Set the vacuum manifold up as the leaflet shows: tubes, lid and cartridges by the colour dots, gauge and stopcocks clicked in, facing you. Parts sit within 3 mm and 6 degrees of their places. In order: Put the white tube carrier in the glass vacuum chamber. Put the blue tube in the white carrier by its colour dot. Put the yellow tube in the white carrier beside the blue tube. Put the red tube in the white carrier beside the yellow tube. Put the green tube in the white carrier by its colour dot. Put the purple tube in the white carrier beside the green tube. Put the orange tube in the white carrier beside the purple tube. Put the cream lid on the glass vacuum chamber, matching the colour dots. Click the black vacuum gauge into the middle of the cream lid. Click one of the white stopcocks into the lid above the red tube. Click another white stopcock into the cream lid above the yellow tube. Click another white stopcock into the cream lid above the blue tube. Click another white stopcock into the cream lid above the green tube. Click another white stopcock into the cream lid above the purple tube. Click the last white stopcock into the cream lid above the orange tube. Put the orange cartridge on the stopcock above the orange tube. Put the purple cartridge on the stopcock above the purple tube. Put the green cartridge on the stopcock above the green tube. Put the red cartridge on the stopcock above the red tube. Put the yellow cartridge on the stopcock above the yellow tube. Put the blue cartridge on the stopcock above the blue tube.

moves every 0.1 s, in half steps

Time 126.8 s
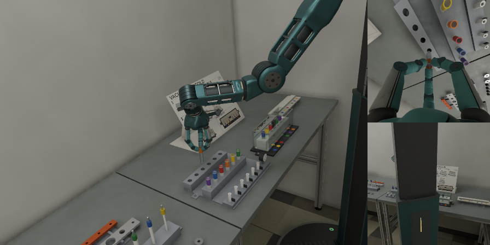C525 R496633486500600500484500401010t500488652i512507652m488507652e559571474

R559466546
R576474559
R583480566
R585484568500500500500
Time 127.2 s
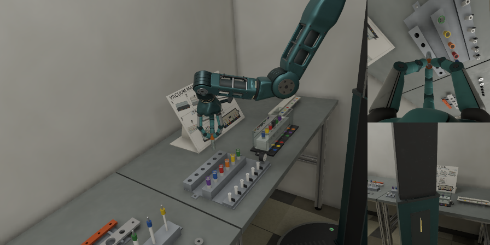C525 R511626497500600500484500401010t500488652i512507652m488507652e573580478

R585486568
R585488566
R585488566
R583488568
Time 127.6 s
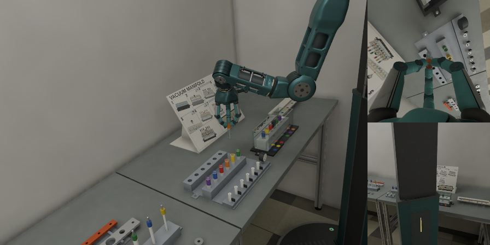C525 R527624509499600500484500401010t500488652i512507652m488507652e589586482

R583488568
R585490566
R583490566
R583490566
